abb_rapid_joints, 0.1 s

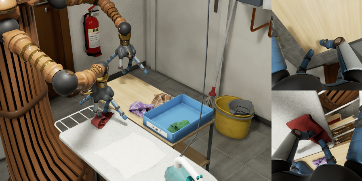R joints 27 76 -118 119 65 -74 17, 443 -9 922, -4 -1 -100, 14 99 -1, 25, tips 0 -22 179, 146 0 158, 0 22 179, -146 0 157. L joints 92 77 -116 132 62 -81 127, 417 412 979, 0 0 -100, -15 -99 0, 34, tips 0 27 179, 146 0 157, 0 -27 179, -146 0 158. Torso joints 490. Base. Camera 1269 -1575 2124, -32 80 -52, 93 36 -2
T_ROB_R: MoveAbsJ [26.7,75.6,-117.9,119.0,64.9,-74.1,17.1], vmax, fine, tool0;
T_ROB_R: g_MoveTo 25.1;
T_ROB_R: Set_thumb [0.0,-22.3,179.1];
T_ROB_R: Set_index [146.0,0.0,157.6];
T_ROB_R: Set_middle [0.0,22.3,178.7];
T_ROB_R: Set_ring [-146.3,0.0,157.4];
T_ROB_L: MoveAbsJ [91.7,77.0,-115.8,132.3,62.5,-80.8,127.0], vmax, fine, tool0;
T_ROB_L: g_MoveTo 33.9;
T_ROB_L: Set_thumb [0.0,26.7,178.7];
T_ROB_L: Set_index [146.0,0.0,157.5];
T_ROB_L: Set_middle [-0.3,-26.8,179.3];
T_ROB_L: Set_ring [-145.7,0.0,157.7];
Set_torso [489.8];
Set_base [0.0,0.0,0.0];

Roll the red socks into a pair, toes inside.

T_ROB_R: MoveAbsJ [27.3,75.9,-117.4,119.8,65.2,-74.1,17.0], vmax, fine, tool0;
T_ROB_R: g_MoveTo 24.7;
T_ROB_R: Set_thumb [0.0,-22.6,178.9];
T_ROB_R: Set_index [145.9,0.0,157.7];
T_ROB_R: Set_middle [0.0,22.8,178.6];
T_ROB_R: Set_ring [-145.5,0.0,157.9];
T_ROB_L: g_MoveTo 34.2;
T_ROB_L: Set_index [146.4,0.0,157.4];
T_ROB_L: Set_middle [-0.3,-26.7,179.3];
T_ROB_L: Set_ring [-146.0,0.0,157.4];
